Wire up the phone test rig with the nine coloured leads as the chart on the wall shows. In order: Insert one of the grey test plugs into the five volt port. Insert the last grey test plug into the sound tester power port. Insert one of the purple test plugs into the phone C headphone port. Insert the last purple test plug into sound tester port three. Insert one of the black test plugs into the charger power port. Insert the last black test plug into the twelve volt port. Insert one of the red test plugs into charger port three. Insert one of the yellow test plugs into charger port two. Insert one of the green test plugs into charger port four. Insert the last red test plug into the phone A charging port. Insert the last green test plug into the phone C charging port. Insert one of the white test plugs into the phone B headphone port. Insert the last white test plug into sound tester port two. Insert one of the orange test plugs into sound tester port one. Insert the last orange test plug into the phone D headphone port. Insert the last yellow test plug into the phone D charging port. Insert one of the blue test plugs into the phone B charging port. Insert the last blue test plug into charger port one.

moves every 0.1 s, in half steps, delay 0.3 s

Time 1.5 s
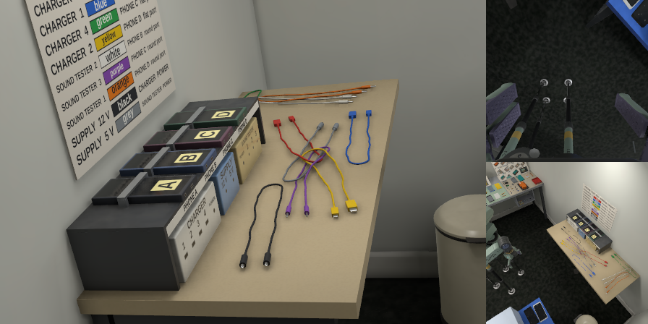C522 R653560514500600500591500542120e725542479

hold
R499500499
R493502499499500501500
R483504494497502506500
R470508490494504509500
R457510486494504511500e494500509
R445512479492506514500e492498511
R433512471486508517500e490500516
R425512462483510520500e487502518
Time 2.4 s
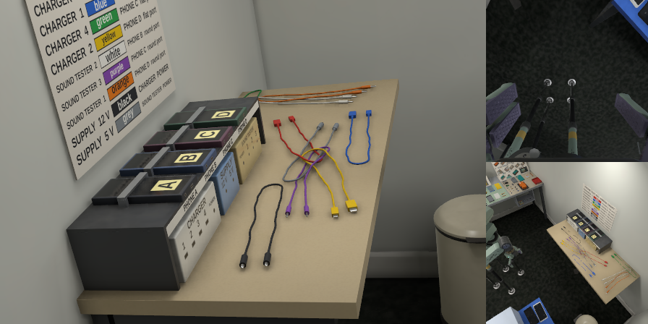C522 R649561512496600497592505540120e724542481

R416512454478512523500e486502520
R408508443472516523500e485504524
R403504433466520523500e482504527
R399498423459522522500e479506530
R396492415452524520500e478506531
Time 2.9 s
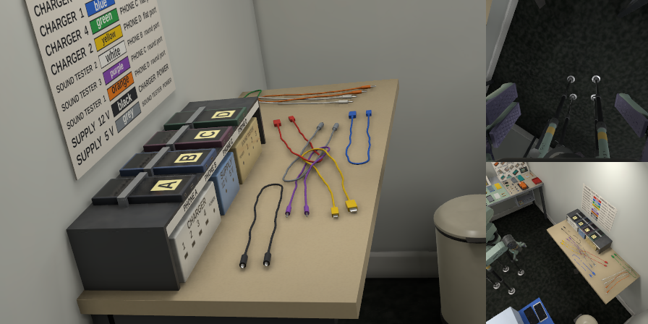C522 R630564503479596484592525529120e720541486

R396482406444528517500e475504531
R396474398435534512500e475508534
R400464393428536508500e471510536
R406456396421536501500
R412448402414538491500
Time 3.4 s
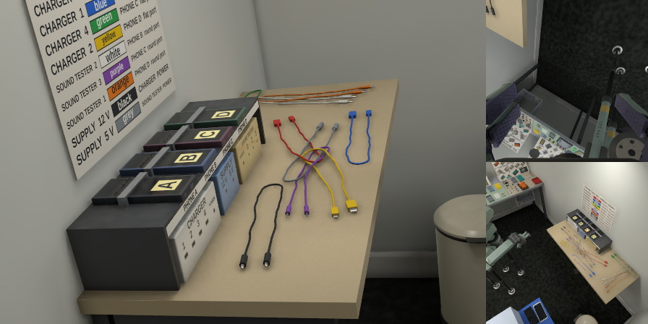C522 R601562479456576452589544488120e713541494

R414444410408540479500
R413444417401542470500
R416448431396542460500e454514539
R418458447392540450500
R418474461389540441500
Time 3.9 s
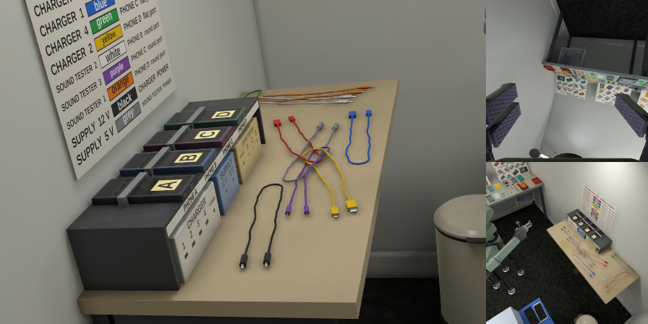C522 R580550456443540428580510441120e703541502

R419494474392540433500
R424510484396540426500e448506527
R432518492406534427500e448502524
R438522495410530429500e445498522
R441528498413530431500
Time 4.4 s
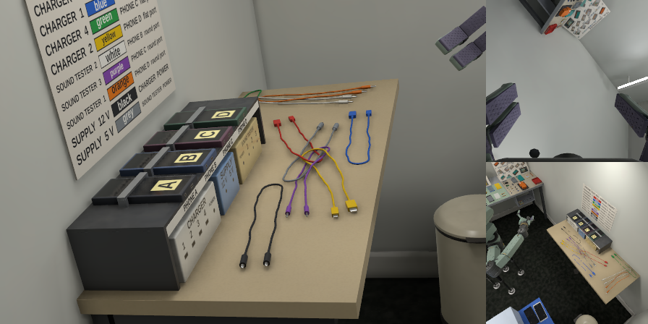C522 R558543444427505432537420454120e689542511

R446536498417530433500
R452546495417532430500
R459552493422532431500e443482506
R466560492423536433500e442484505
R472566492425538434500e442484502
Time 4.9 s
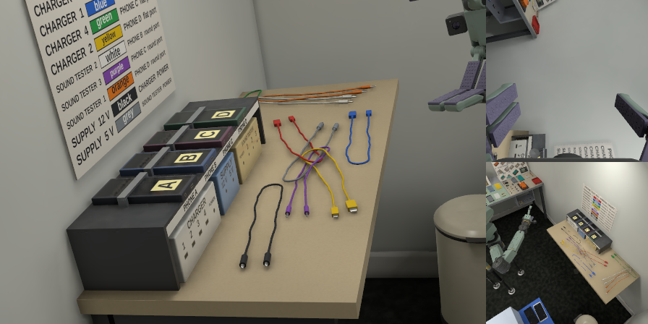C522 R543551443415509449474407527120e674540515

R480568492432540438500e445484499
R489570492436542440500e448482496
R496572493439546440500e448482496
R501566499442548445500e453484493
R503558508446552449500e459484493
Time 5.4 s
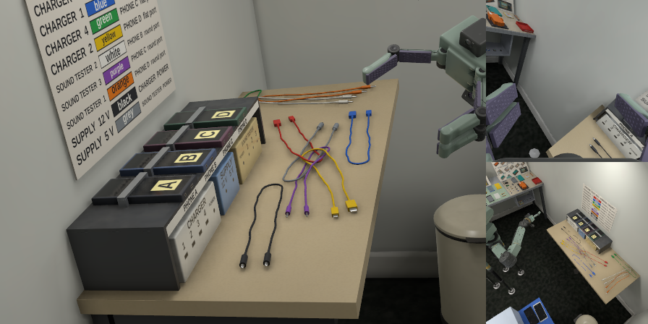C522 R535569440413535466457478587120e660537516

R507558524454558449500e459490493
R513554538473552451500e460500497
R522548544491540452500e463506500
R533542541502530452500e465508502
R544536529507520453500e465508499
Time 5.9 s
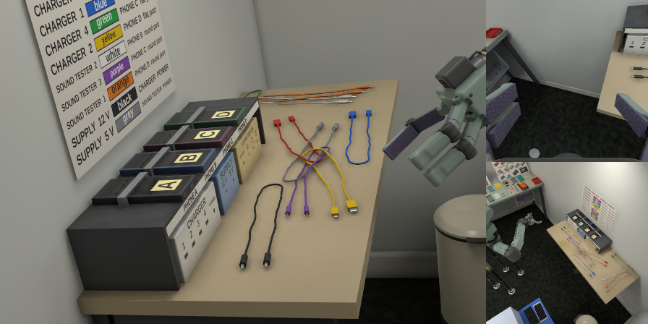C522 R536584443422559482499528596120e649536516

R551532522505514455500e470508499
R555526515504510456500e472510500
R557520508504506456500e472508500
R558512504503502458500e473506499
R557506502503500460500e476506499
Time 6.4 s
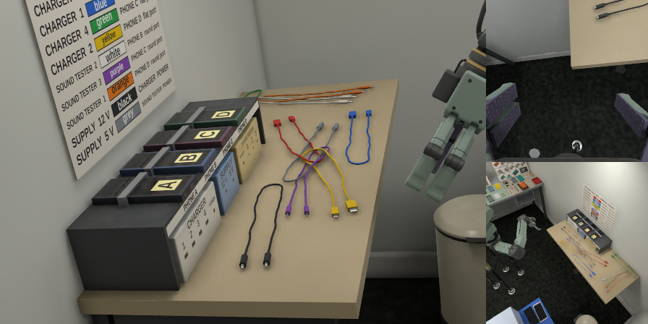C522 R546594452450586498531521593120e641539516

R552502501503498466500e479506499
R548500500503496469500e480506497
R541496498501496473500e480506497
R534494497500496477500e484504499
R527494498500496483500e490502499
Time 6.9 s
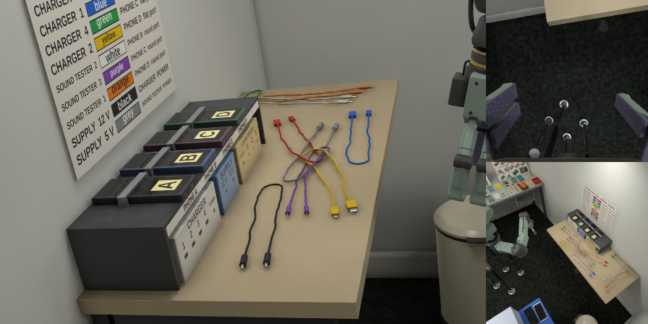C522 R561596453482598500537507592120e636540516

R521496501500496486500e493502499
R514498500500498489500e493500499
R507498499e494500500
hold
R500500500
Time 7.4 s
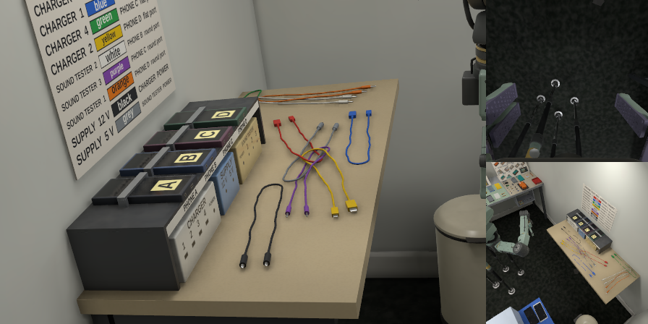C522 R569595453499600500535501594120e634541516

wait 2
B501500500
B506500501
B514500502
B524500503
B533500504
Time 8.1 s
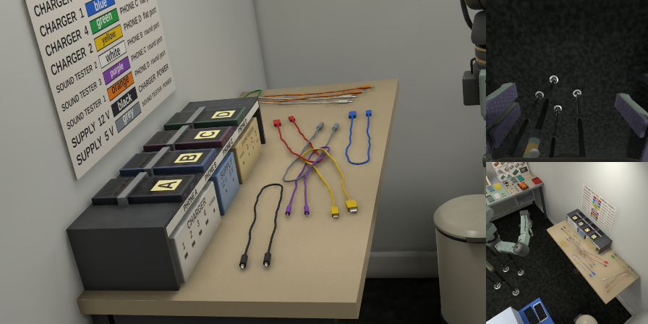C522 R569595453500600500535500594120e633541517

B542500505
B550500506
B557500506
B563500507
B567500508
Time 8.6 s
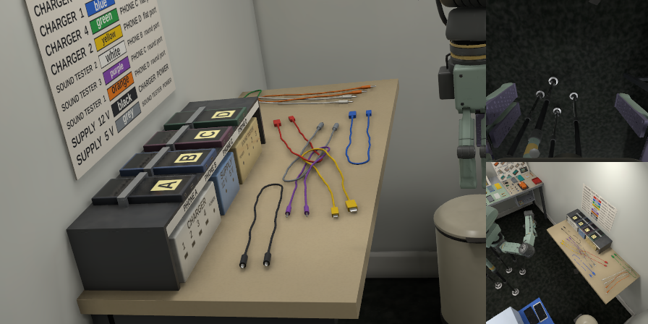C522 R560595467500600500533500594120e623541532

B570501508
B572501508
B573501509
B573500509
B570500508
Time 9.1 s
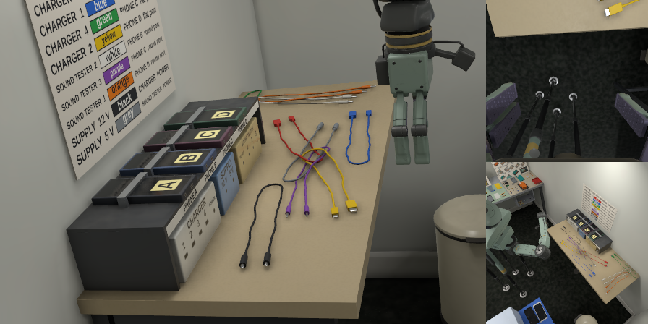C522 R543595496500600500531500595120e604541562

B568500508
B565500508
B559500507
B552500506
B546500505
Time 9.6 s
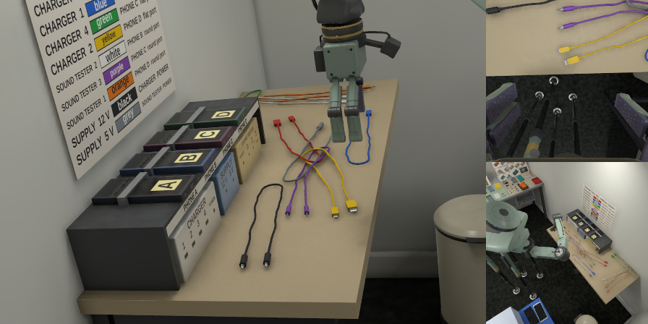C522 R526595522500600500528500596120e583541593

B537500504
B529500504
B519500503
B510500501
hold
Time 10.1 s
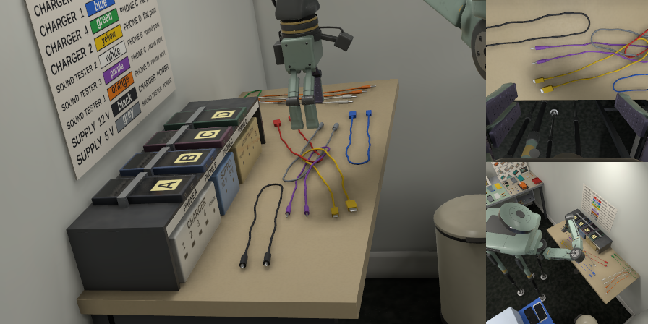C522 R512595542500600500526500597120e570541611

hold
hold
hold
hold
R502502509500506500460
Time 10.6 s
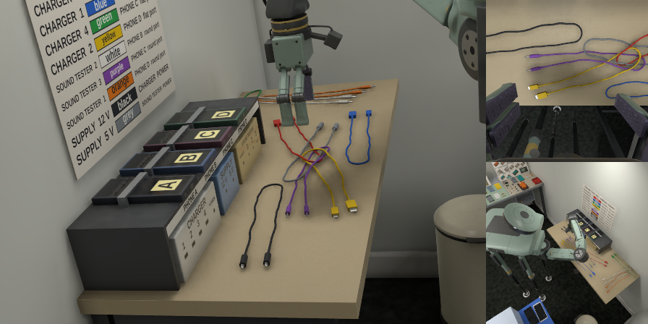C522 R511595544500600500526500597120e569541613

R504504520500512500460
R505510540500522500460
R506516557500534500460
R510520570500542500460
R512522579500548500460
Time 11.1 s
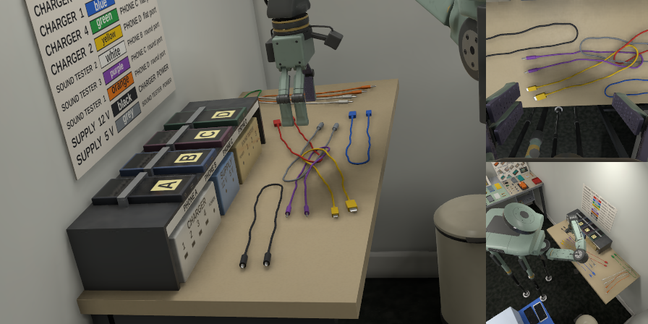C522 R512596550500600500537500593104e572542615

R511522585500550500460e571504513
R511524588500552500461e567502509
R511524588500552500500e565502506
R511522585501550502500e558506504
R512522586503552500500e554506502
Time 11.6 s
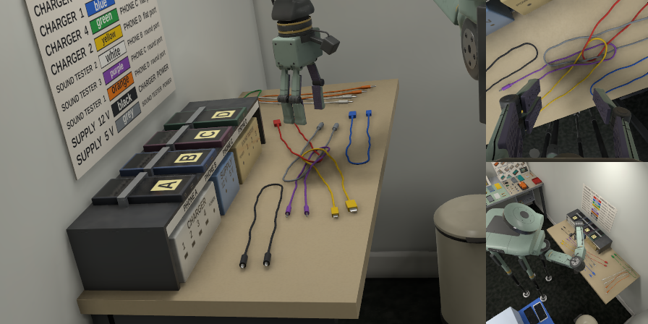C522 R514601569500600499570500571063e589544619

R511522585502552499500e548504501
R510524583500550500500
R510524583501550502500
R511524585503550500500
R512522586502550499500
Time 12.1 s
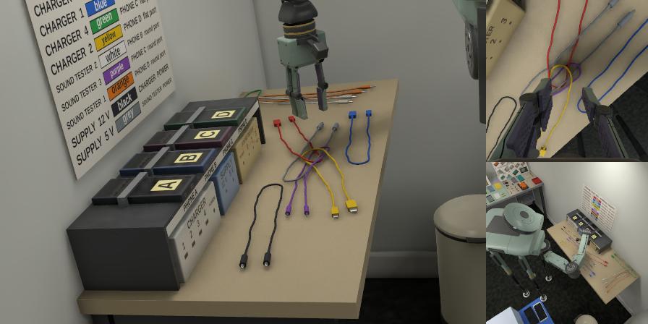C522 R517608593500600499596500528042e603546620

R511522588500552500500e524502498
R511522582501550502500
R509520573503546500500
R509518563502538499500
R505512543500528500500
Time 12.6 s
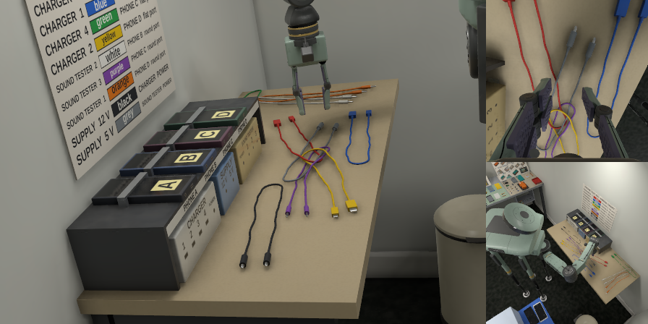C522 R520613613500600499599500487042e610548619

R503508526501518502500
R502502512
hold
hold
hold
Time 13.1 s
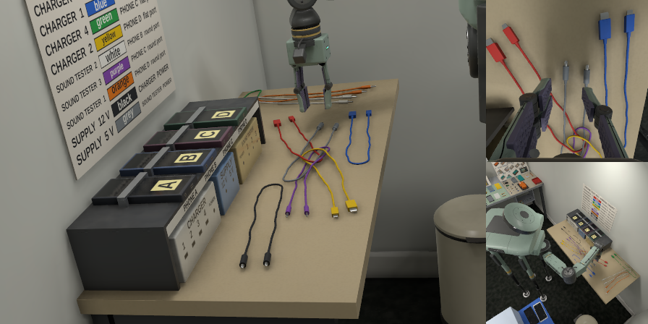C522 R521616623500600500594500465042e612549620

hold
R498506501500500500479
R498514501500502500500
R497528500e494506502
R497538500500502500500
R498542501500502500500
R500542500500502500500
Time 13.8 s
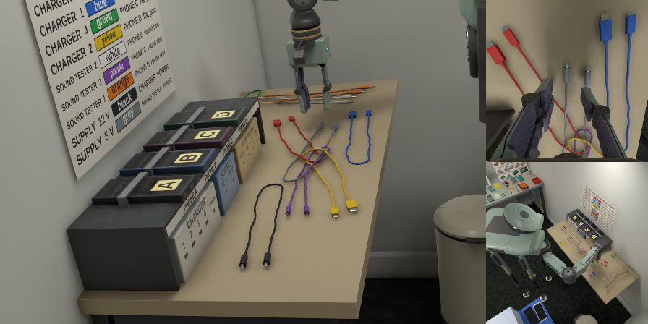C522 R521618624500600500593500464031e611550620

R500536500500502500500
R499528498
R498518501
R500510500
hold
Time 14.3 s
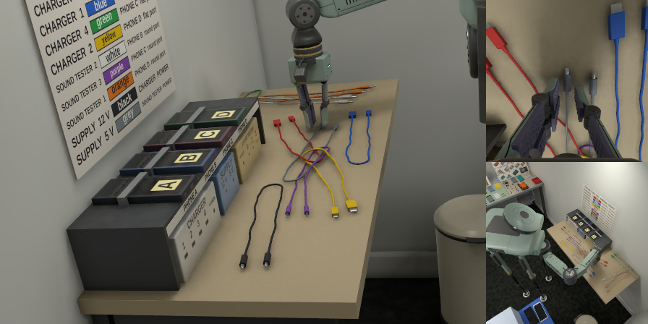C522 R521628624500600500593500463021e610555621

R500502500500500500479
R500502500
hold
hold
hold
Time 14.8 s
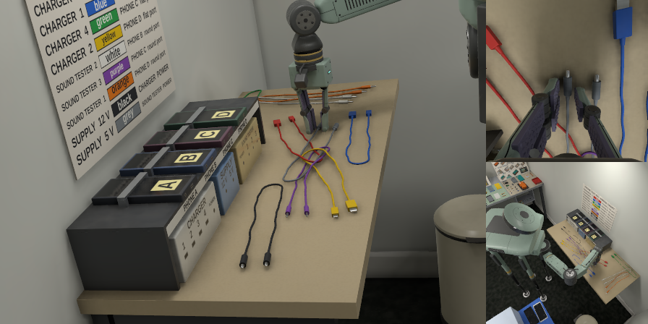C522 R520630624500600500593500463017e610556622

hold
hold
hold
R500498500
R500492500
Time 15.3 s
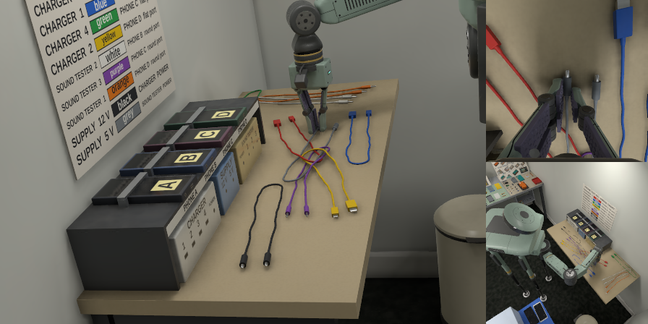C522 R520630624500600500593500463010e610556622

R500480500
R500462497500494500500e500478494
R498446491500486500500e501468492
R495444475500474500500
R490450457500462500500
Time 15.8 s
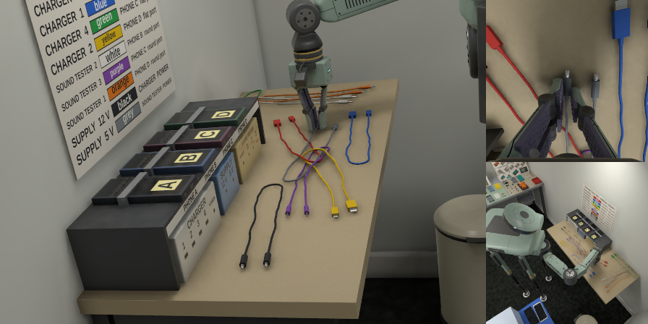C522 R521628624500600500593500463009e611554621

R485470432499452498500
R480486415499448498500
R477496404500446500500e463496502
R475498398500444500500e456496503
R475500398499444498500e449500504
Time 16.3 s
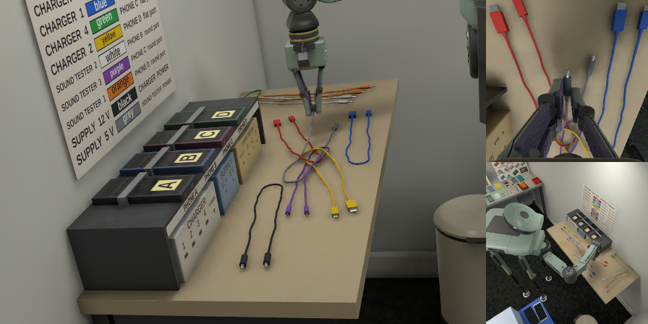C522 R518616613500600500600500493009e607550620

R473500400497444500500e442502502
R472500398497444500500
R472500401500446500500
R470500399500444500500
R467500402498444501500
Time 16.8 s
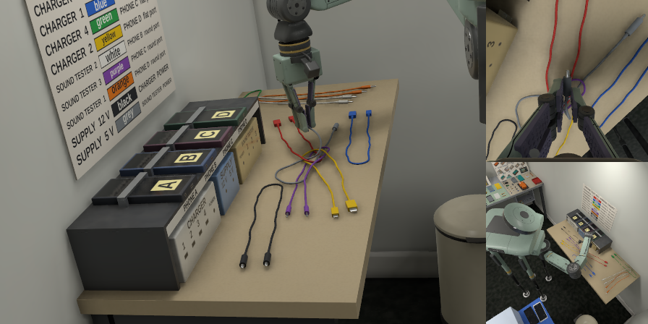C522 R511616584500600500588500547009e593549621

R460500408497446500500e413504484
R450498416498446501500
R438498427500448500500
R434502440500452500500
R436510458498462501500
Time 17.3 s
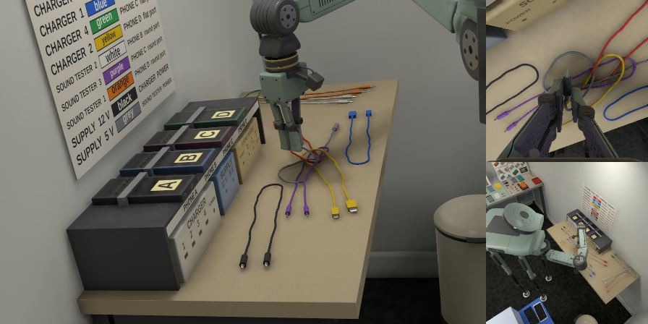C522 R502616561500600500559500581009e570550617

R445520475498474501500e448516478
R460526489498486501500
R473528499501494502500
R483524504
R490516503
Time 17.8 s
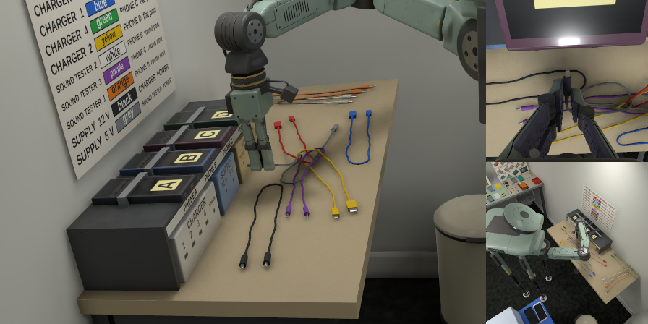C522 R486619549501600500527500596009e552555611

hold
R498502501
hold
hold
hold
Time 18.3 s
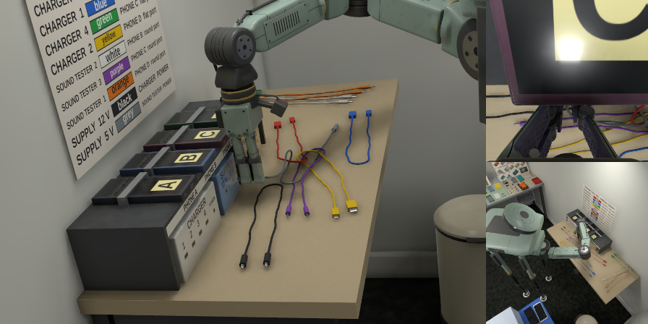C522 R484623550500600500526500596009e551557610

hold
R499498498500498500500
R496498498500496500500
R493500501500496500500
R491500502
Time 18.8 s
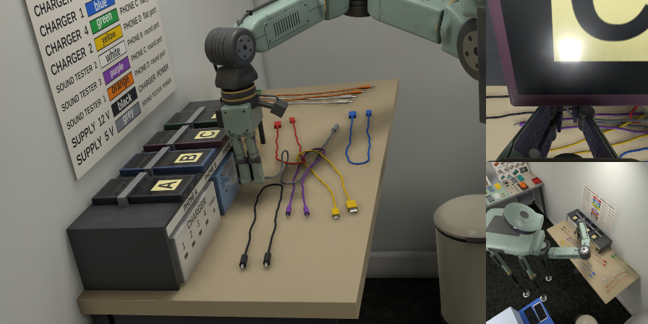C522 R484622550500600500526500597009e551557610

R491500502
R490500501
R487500503
R484500506
R481500505
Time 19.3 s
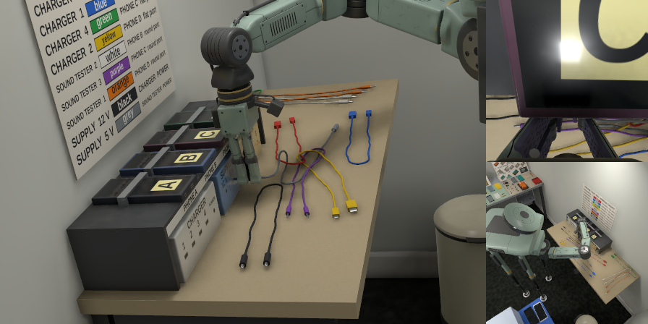C522 R482623550500600500524500597009e549557609

R480500507500500503500
R480500507
hold
hold
R494500502
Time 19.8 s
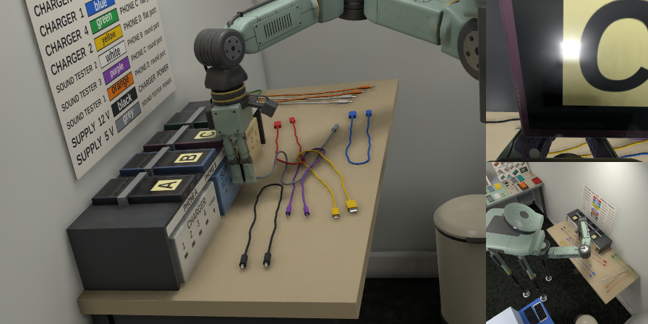C522 R480623550502600499524500597009e548558609

R500500500501500504510
R500500500500500503509
hold
hold
R503498500
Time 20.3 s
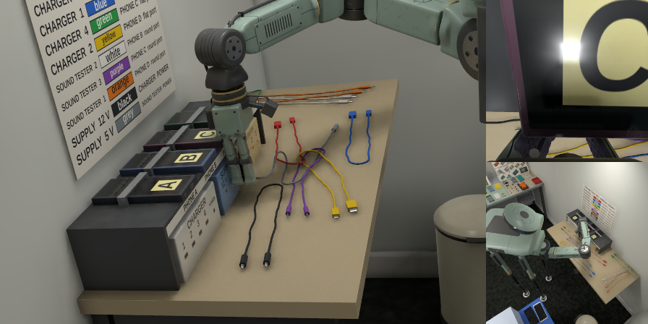C522 R480623550500600500524500597016e548558609

R503492500
R506486500500502500524e504484499
R513478503500506500500
R522474510501514502500
R535476523500524500500
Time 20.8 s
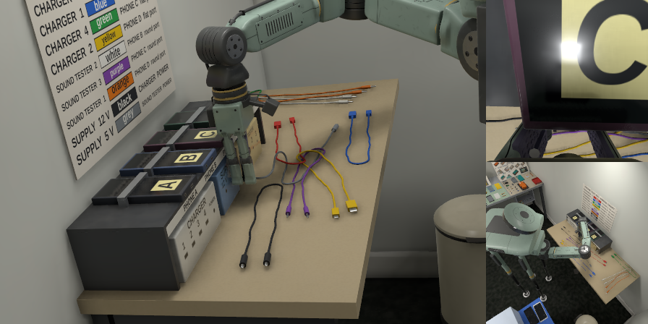C522 R481621550500600499525501597023e549557609

R545480538502534499500
R549488553502542499500e567480527
R550496565500548500500e576484528
R546500574499552498500e578494528
R543500579499552498500e580492524
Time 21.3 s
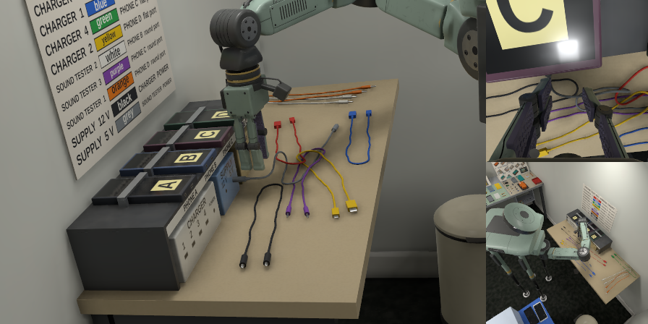C522 R489616558500600500547500588043e561552614

R544500578500552500500
R549500577500552500500
R552500574500552500500
R552500574500550497500e578488505
R552500574502550499500
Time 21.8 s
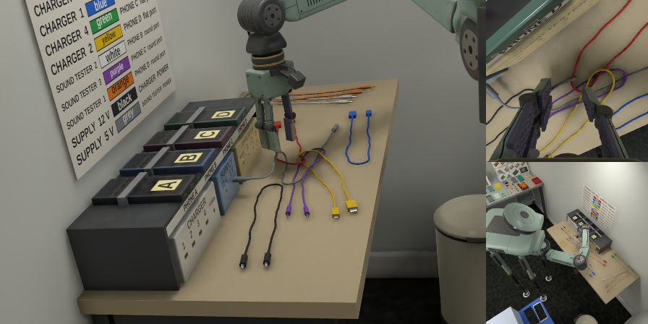C522 R501616578499600500582501558043e582550620

R552500571502550499500
R553500573500552500500
R552500571500550500500e572492492
R553500573500550500500e569492489
R552500571502550499500e559490487
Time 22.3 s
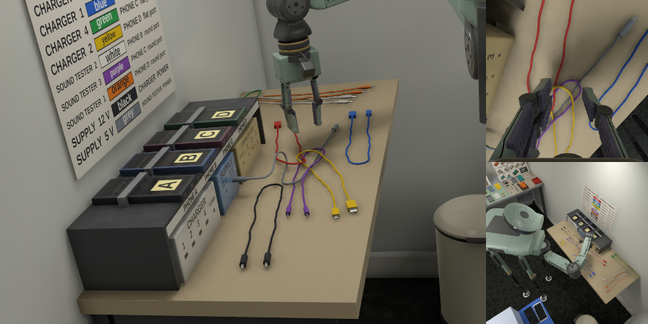C522 R515616597500600500599501515043e603549621

R546502564502546499500e549492487
R539504553502540499500
R528504536500528500500
R516504523500518500500
R506502510
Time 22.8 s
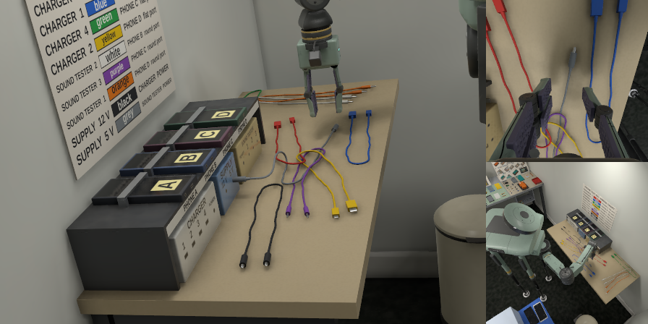C522 R528616614500600500596500473043e618547617

hold
hold
R498506501500500500479
R498514501500502500500
R496528501
R496536501500504500500
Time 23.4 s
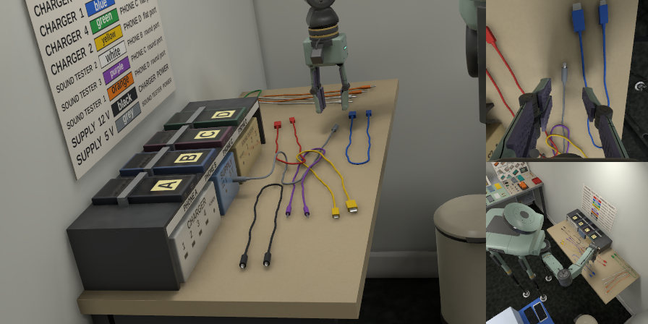C522 R530617617500600500594500465041e620547617

R496542501
R496542501500502500500e494510505
R497536500500502500500e491512505
R500526500e495510504
R500518500
